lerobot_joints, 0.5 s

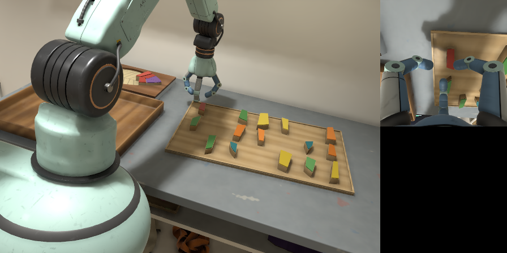R joints 7 41 90 2 42 103, 532 -64 60, -1 1 -100, -36 -93 0, 43, tips 0 -30 132, 25 15 132, -26 14 133. Torso joints 278. Base. Camera -524 -368 600, 82 25 -51, 35 -93 10
{"j1.pos": 6.8, "j2.pos": 40.7, "j3.pos": 90.0, "j4.pos": 1.9, "j5.pos": 42.2, "j6.pos": 103.1, "grip.pos": 30, "thumb_x.pos": 0.0, "thumb_y.pos": -30.0, "thumb_z.pos": 132.1, "index_x.pos": 25.3, "index_y.pos": 14.6, "index_z.pos": 132.5, "middle_x.pos": -25.8, "middle_y.pos": 14.4, "middle_z.pos": 132.8, "t1.pos": 278.2, "forward.pos": 0.0, "left.pos": 0.0, "turn_left.pos": 0.0}

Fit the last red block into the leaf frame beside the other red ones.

{"j1.pos": 8.4, "j2.pos": 42.1, "j3.pos": 91.3, "j4.pos": 1.6, "j5.pos": 39.1, "j6.pos": 107.7, "grip.pos": 30, "thumb_x.pos": 0.0, "thumb_y.pos": -30.0, "thumb_z.pos": 132.1, "index_x.pos": 25.4, "index_y.pos": 14.7, "index_z.pos": 132.4, "middle_x.pos": -25.8, "middle_y.pos": 14.5, "middle_z.pos": 132.7, "t1.pos": 278.2, "forward.pos": 0.0, "left.pos": 0.0, "turn_left.pos": 0.0}
